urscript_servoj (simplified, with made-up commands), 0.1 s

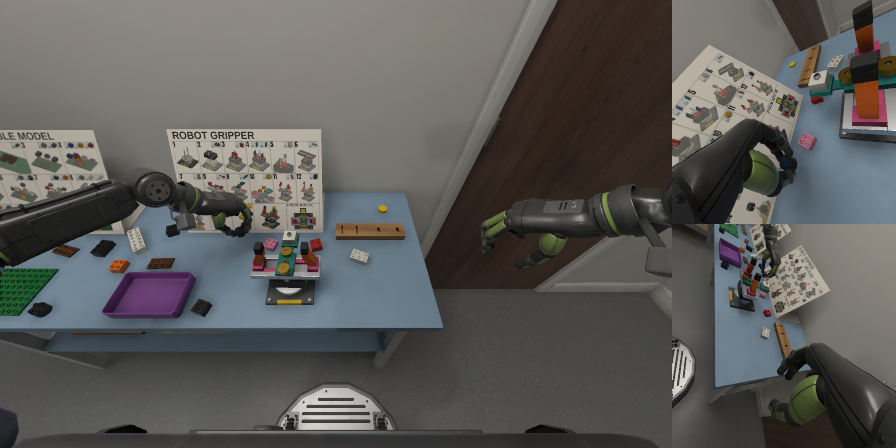R joints 86 96 -77 128 107 -61 -20, 344 -307 1042, 1 -1 -100, 64 77 0, 37, tips 15 21 124, 24 73 126, 6 73 125, -10 40 66, -21 39 60. L joints 80 64 -92 99 96 -44 -19, 501 257 920, 1 0 -100, -65 76 0, 14, tips 15 -33 124, 24 -62 125, 6 -62 125, -10 -43 56, -22 -42 51. Torso joints 437. Base. Head 0 49. Camera 100 1 1403, 66 0 -75, 0 -100 0
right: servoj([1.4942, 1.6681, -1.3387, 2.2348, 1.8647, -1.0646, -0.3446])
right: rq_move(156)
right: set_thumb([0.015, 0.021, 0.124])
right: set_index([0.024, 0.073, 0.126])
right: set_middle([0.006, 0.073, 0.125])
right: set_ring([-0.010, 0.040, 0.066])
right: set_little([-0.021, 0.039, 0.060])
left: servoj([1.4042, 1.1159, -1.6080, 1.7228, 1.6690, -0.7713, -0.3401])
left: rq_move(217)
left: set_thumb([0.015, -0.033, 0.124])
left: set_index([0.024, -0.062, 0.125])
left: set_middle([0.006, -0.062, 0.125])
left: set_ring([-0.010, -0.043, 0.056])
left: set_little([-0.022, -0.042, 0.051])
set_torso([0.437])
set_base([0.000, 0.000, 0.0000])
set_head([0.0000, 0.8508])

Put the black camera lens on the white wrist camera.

right: servoj([1.4944, 1.6690, -1.3385, 2.2359, 1.8648, -1.0645, -0.3447])
right: set_index([0.024, 0.073, 0.125])
right: set_middle([0.006, 0.074, 0.125])
right: set_little([-0.021, 0.039, 0.059])
left: servoj([1.4320, 1.0779, -1.5794, 1.7618, 1.7022, -0.8370, -0.3777])
left: rq_move(255)
left: set_thumb([0.016, -0.054, 0.116])
left: set_index([0.022, -0.052, 0.121])
left: set_middle([0.006, -0.051, 0.120])
left: set_little([-0.021, -0.041, 0.051])
set_base([0.000, 0.000, -0.0001])
set_head([-0.0017, 0.8499])
